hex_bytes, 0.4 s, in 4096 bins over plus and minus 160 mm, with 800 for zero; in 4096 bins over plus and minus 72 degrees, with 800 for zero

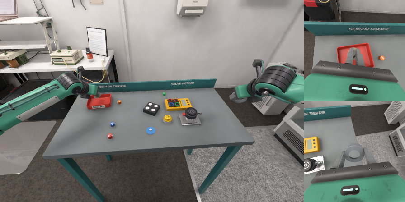R 400 358 466, 17 75 63, 98 -21 -2, 59. L -321 444 602, 10 73 67, 99 0 -14, 9. Camera 510, 0 64 77, 100 0 0

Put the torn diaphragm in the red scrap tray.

8008008008008008008EC75F81D881800800800F0B
